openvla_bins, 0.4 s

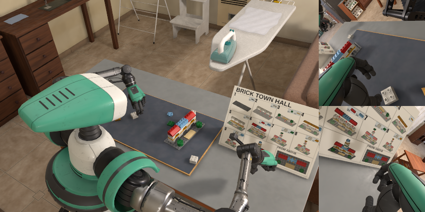R 415 261 1271, 8 76 65, 88 -36 32, 19, tips 17 23 106, 17 70 108, 6 43 74, -10 40 66, -21 39 60. L -123 21 1668, 8 76 64, -51 -52 69, 43, tips 15 -18 124, 24 -76 125, 6 -76 125, -10 -40 66, -21 -39 59. Base. Camera 1148, -8 -76 -64

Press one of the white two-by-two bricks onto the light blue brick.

128 128 128 128 128 128 50 128 128 128 128 128 128 128 128 128 128 128 128 128 128 128 115 132 141 130 131 130 115 128 128 128 128 128 128 128 128 128 128 128 128 128 128 128 128 128 128
